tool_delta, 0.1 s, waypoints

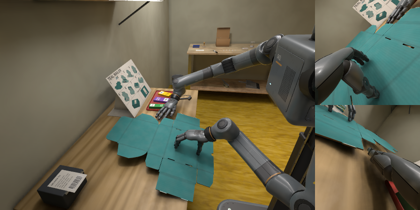R 47 661 984, -20 94 -26, -56 -33 -76, 29, tips 58 103 74, 33 144 96, 6 153 101, -22 144 97. L 121 601 646, -27 96 6, 87 27 -42, 86, tips 16 5 123, 28 -98 125, 6 -98 124, -17 -98 121. Base. Camera 1506, -2 49 87, 100 4 0

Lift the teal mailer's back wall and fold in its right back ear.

R499500500501499501499t501500501i500501499m500500500r500500501 L500500501499500499501t501500500i500500500r500499500 B500500500
